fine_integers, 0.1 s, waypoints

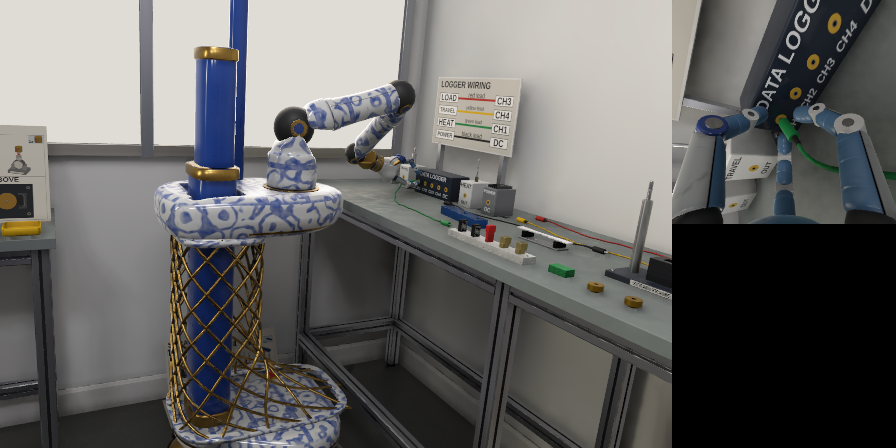R 624 213 898, 93 -11 -35, -35 4 -94, 35, tips 0 -29 147, 23 8 144, -19 12 147. Base. Camera -533 -1438 1190, 45 86 -23, 89 -44 7
62354,21315,89785,-13926,15678,-10889,3456,0,-2936,14669,2278,785,14382,-1897,1188,14720,0,0,0

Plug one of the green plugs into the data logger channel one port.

62697,21364,89808,-13945,15733,-10865,3729,0,-3236,15069,2261,793,14338,-1881,1179,14723,-34,-48,-4
